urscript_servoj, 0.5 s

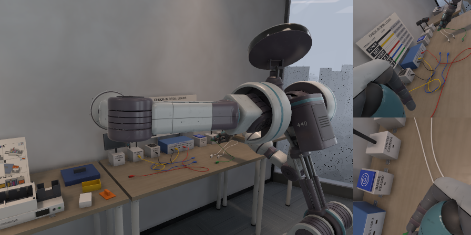R joints 36 24 2 109 33 -74 115, 780 -298 927, 65 70 -30, 32 -61 -73, 0, tips 20 47 153, 24 68 156, 9 56 78. L joints 58 95 -38 108 -55 49 129, 596 481 1088, 16 -10 -98, -60 78 -18, 10, tips 22 -37 154, 23 -79 155, 9 -55 93. Torso joints 480. Base. Camera -472 917 1425, 81 -55 -18, -56 -83 0
servoj([0.6200, 0.4115, 0.0374, 1.9059, 0.5759, -1.2956, 2.0106]) # right
rq_move(255) # right
set_thumb([0.020, 0.047, 0.153]) # right
set_index([0.024, 0.068, 0.156]) # right
set_middle([0.009, 0.056, 0.078]) # right
servoj([1.0109, 1.6513, -0.6641, 1.8898, -0.9585, 0.8468, 2.2447]) # left
rq_move(234) # left
set_thumb([0.022, -0.037, 0.154]) # left
set_index([0.023, -0.079, 0.155]) # left
set_middle([0.009, -0.055, 0.093]) # left
set_torso([0.480])
set_base([0.000, 0.000, 0.0000])

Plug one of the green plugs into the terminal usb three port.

servoj([0.7257, 0.3844, 0.0733, 1.7838, 0.6359, -1.4490, 2.1604]) # right
set_thumb([0.029, 0.072, 0.144]) # right
set_index([0.028, 0.044, 0.146]) # right
servoj([1.0103, 1.6509, -0.6650, 1.8895, -0.9578, 0.8461, 2.2438]) # left
rq_move(235) # left
set_index([0.022, -0.079, 0.155]) # left
set_base([0.000, 0.000, 0.0002])
